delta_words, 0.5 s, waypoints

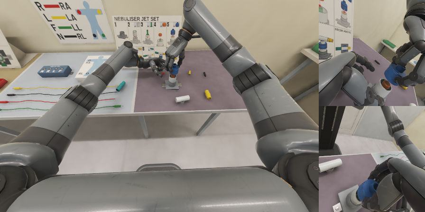R 79 352 489, 1 100 1, -80 2 -60, 40, tips 16 16 123, 26 73 125, 6 72 125, -14 43 56. L 32 400 524, 73 37 -58, -62 1 -78, 43, tips 17 -6 124, 27 -87 125, 6 -44 75, -13 -40 67. Base. Camera 483, 0 82 57, 100 0 0

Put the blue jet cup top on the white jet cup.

R down 5 tipaway 0 close 15t505537489i498481495m500482494r500500500 L right 3 down 4 near 2 tipaway 0 open 1t500500500i500500500m500500500r500500500 B500500500
